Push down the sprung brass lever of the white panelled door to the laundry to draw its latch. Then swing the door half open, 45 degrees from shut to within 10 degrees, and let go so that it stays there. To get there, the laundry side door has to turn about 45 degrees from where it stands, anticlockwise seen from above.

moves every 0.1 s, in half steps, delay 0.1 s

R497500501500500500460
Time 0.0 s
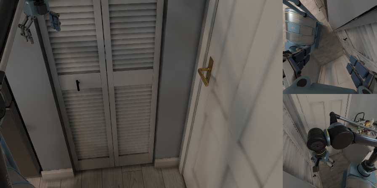C541 R396639493500600500560500580120

R513502502501502498460
R538508501502506497460
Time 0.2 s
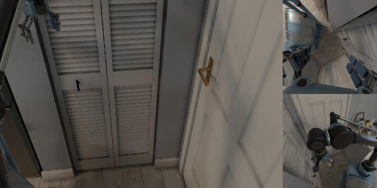C541 R396639493500600500560500580112

R571514502504510493460
R597520500505514489461
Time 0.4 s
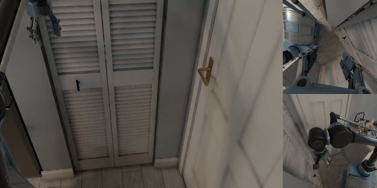C541 R401640493502600501562498578074

R611522500506516487500
R616520499506516487500
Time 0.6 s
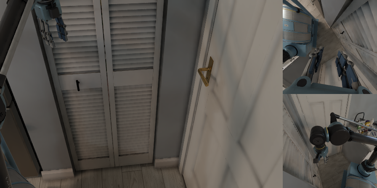C541 R412643493506600503566494575045

R616518499508516488500
R616516499509516487500
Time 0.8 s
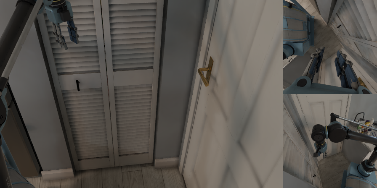C541 R424645492509599505570490571045

R615516498507518486500
R618516497507518486500
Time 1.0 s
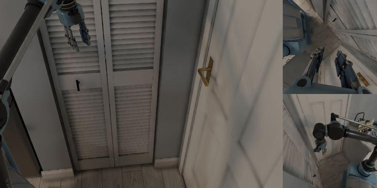C541 R436646492514599507573485566045

R618516497506516487500
R618516497506516487500
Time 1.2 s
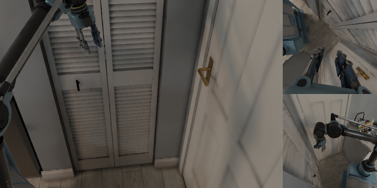C541 R448648491518598508577480561045

R616516499507516486500
R616516499507518486500
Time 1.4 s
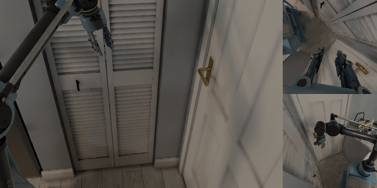C541 R460650491523597509579476557045

R616516499507518486500
R615518500506516487500
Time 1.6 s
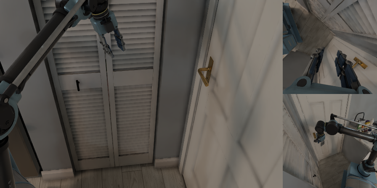C541 R472652490527596510581472551045

R616520499507516486500
R616522499507516486500
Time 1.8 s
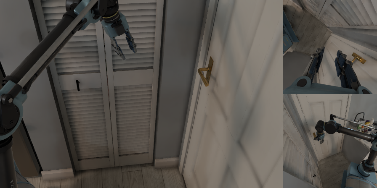C541 R483654490532594510583467546045

R615524500507518486500
R615526500506518487500
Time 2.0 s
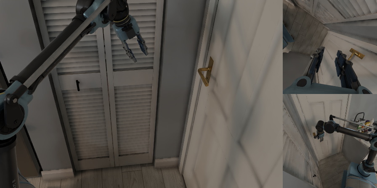C541 R495656489536592511583462540045

R614528499506516487500
R614530502507516486500
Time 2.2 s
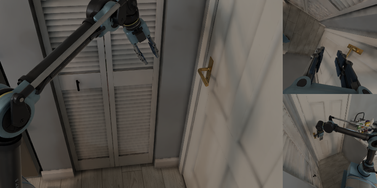C541 R507659489541591510584458534045

R611534503507516486500
R610538504509518487500
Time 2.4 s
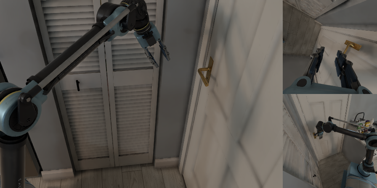C541 R519662489545589510584454528045

R609542503508518488500
R608546505506516487500
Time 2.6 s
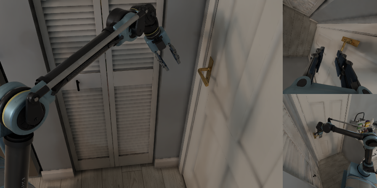C541 R530666489549586510584450522045

R595544506506514487500
R576536505505512489500
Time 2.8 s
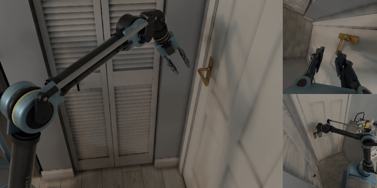C541 R541671489553584509583446516045

R545522504503508492500
R519510503
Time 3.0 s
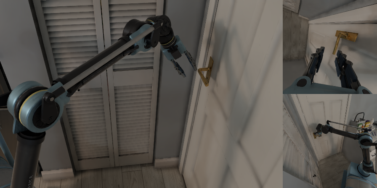C541 R548674489556582508581443512045

R502500501
R498500503500500500500
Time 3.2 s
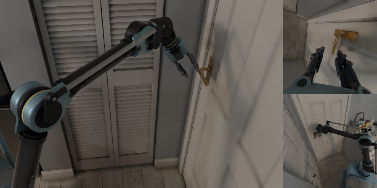C541 R549675489557582508581442511045

hold
R503502502
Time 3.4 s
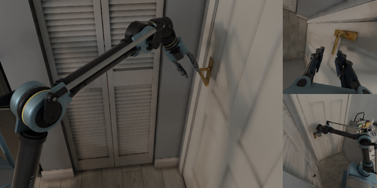C541 R549675489557582508581443511045

R527514506
R553532511
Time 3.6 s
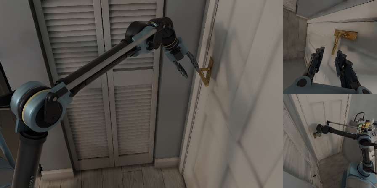C541 R550676489557582508581443511045

R567550516
R563558514
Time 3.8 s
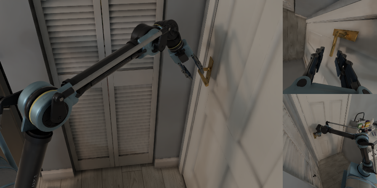C541 R556680490557582508581443511045

R554556510
R540548508
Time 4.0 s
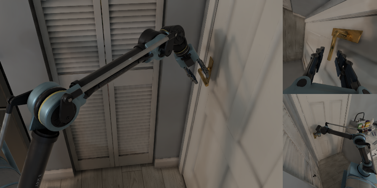C541 R563686491557582508581443511045

R527536506
R517524504
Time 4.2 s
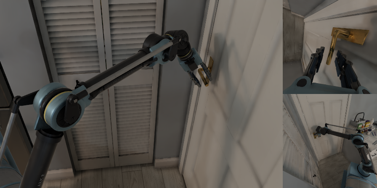C541 R567691492557582508581443511045

R506510502
hold
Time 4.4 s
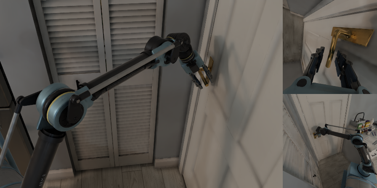C541 R568693492557582508581443511045

R497498501500500500460
R496498502500500500460
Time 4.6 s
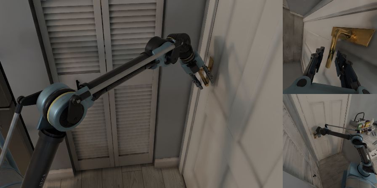C541 R569693492557582508581443511044

R497498501500500500460
R499498502
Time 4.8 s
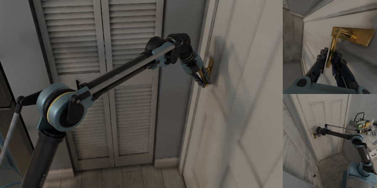C541 R569693492557582508581443511015

hold
hold
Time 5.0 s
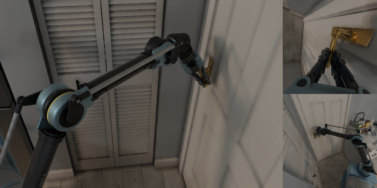C541 R569693492557582508581443512015

hold
hold
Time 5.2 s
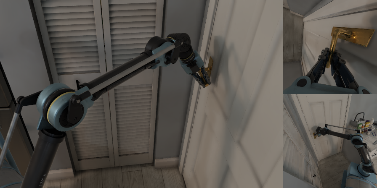C541 R569693492557582508581443512015

hold
R498498503
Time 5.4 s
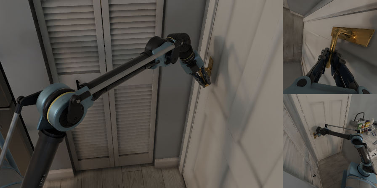C541 R569693492557582508581443512015

R497498505
hold
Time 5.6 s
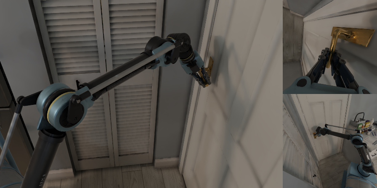C541 R569693492557582508581443512015

hold
R497508505515500503500
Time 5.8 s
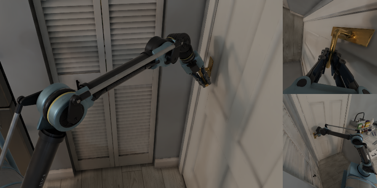C541 R569693492557582508581443512015

R496520507530500506500
R494528508539502507500
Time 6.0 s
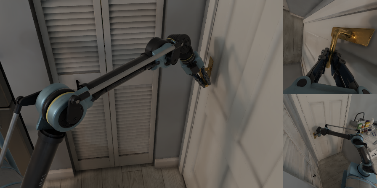C541 R569694492556582512581443509015

R493530510540502508500
R494530513542502506500
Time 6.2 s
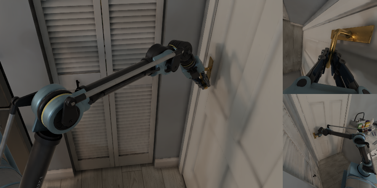C541 R569697493555580524582443501015

R494530516542502506500
R495530518540502508500
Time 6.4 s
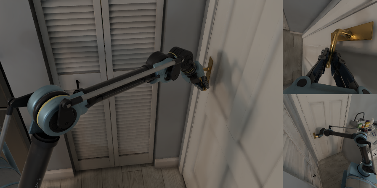C541 R568700493553577535583445493015

R494530520540502508500
R494530523540502508500
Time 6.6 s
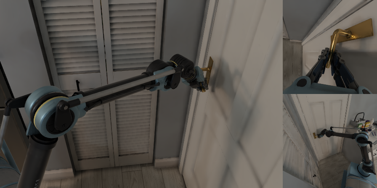C541 R568702495552572546585449485015

R493526522536500507500
R481518514520498506500
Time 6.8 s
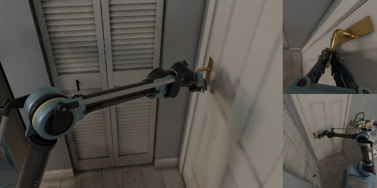C541 R568705496551565556585453478015

R464510503507494504500
R441504491496490502500
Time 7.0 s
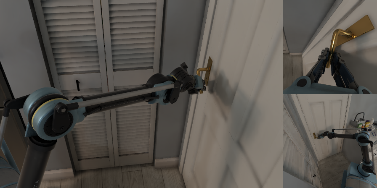C541 R566706497549562561586455476015

R423500482493488500500
R405496470484484499500
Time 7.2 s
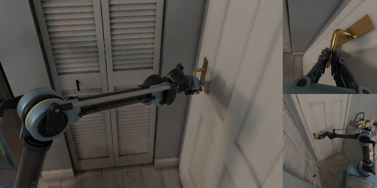C541 R560706495547563562587455480015

R395490459476482496500
R391486451473480494500
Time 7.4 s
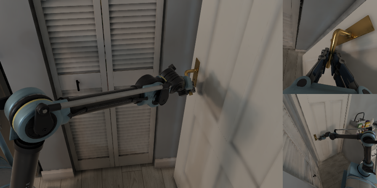C541 R551705491544566561587453488015

R391484446471480493500
R395482444472480491500
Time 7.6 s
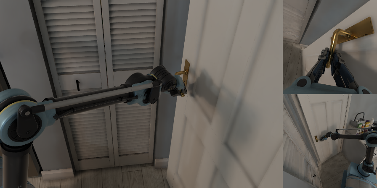C541 R540703486542571557586449499015

R398482441471480490500
R401480439472480488500
